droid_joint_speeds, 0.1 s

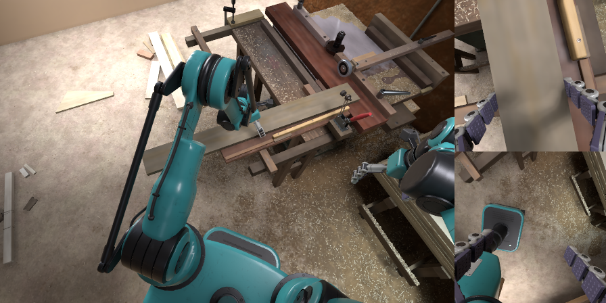R joints 15 -3 124 0 90 -15, 375 -269 1141, 0 0 -100, 0 -100 0, 116. L joints 1 61 156 14 77 -49, 635 124 854, 22 -23 -95, -73 -69 0, 104. Torso joints 279. Camera 35 23 1766, 42 17 -89, 37 -93 0

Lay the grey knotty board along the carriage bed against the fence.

[-0.02, 0.21, 0.05, 0.05, -0.07, -0.15, 0.06, -0.12, 0.08, -0.20, -0.03, -0.03, 0.12, 0.18, 0.000]
